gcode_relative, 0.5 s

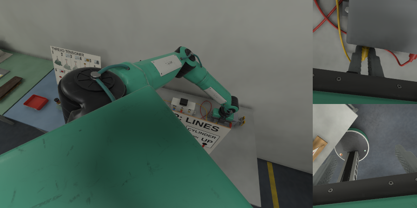R 487 -311 596, 0 0 -100, 0 -100 0, 110. L 634 180 46, -1 -1 -100, 63 -78 0, 12. Base. Head 57 56. Camera 94 58 846, 30 47 -83, 84 -54 0

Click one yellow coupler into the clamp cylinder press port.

T1 G91 G1 X0.4 Y-0.2 Z-0.2
T2 G91 G1 X3.4 Y2.3 Z1.0 A0.0 B0.0 C0.0 S0.3
